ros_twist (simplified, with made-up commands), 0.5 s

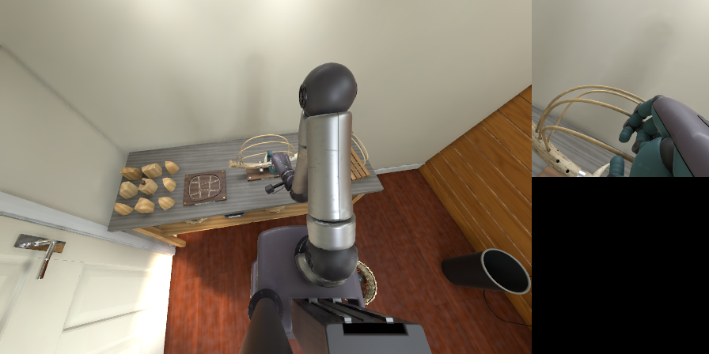R 456 141 209, 48 37 -79, 81 17 57, 9, tips 18 29 106, 18 62 108, 7 43 69, -10 41 61, -22 41 56. Base. Head 0 60. Camera 9 154 864, 50 0 -87, 0 -100 0

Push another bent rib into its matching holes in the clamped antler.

twist: {linear: {x: 0.004, y: -0.053, z: 0.052}, angular: {x: 0.01, y: 0.06, z: -0.11}}
gripper: {position: 0.008}
thumb: {thumb_x: 0.000, thumb_y: 0.000, thumb_z: 0.000}
index: {index_x: 0.000, index_y: 0.000, index_z: 0.000}
middle: {middle_x: -0.002, middle_y: 0.004, middle_z: 0.007}
ring: {ring_x: 0.000, ring_y: 0.000, ring_z: 0.006}
little: {little_x: 0.000, little_y: 0.000, little_z: 0.003}
cmd_vel: {linear: {x: 0.000, y: 0.000}, angular: {z: 0.000}}
head: {pan: 0.00, tilt: 0.00}
